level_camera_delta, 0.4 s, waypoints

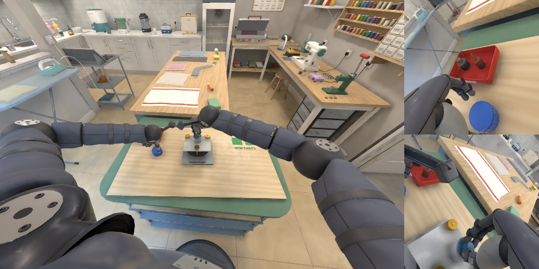R -24 482 471, 1 100 4, -37 -3 93, 7, tips 15 36 124, 24 58 125, 6 58 125, -10 43 56, -22 41 51. L -258 580 469, 0 100 0, 66 0 -75, 67, tips 15 -6 125, 24 -87 126, 6 -87 125, -10 -40 66, -21 -39 60. Base. Head 22 46. Camera 646, 0 72 70, 100 0 0

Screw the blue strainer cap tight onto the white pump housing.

R501501500500500500493t500515495i499494498m499491496r500500500l500500500 L501533501t500500500m500500500r500500499l500500500 B500500500
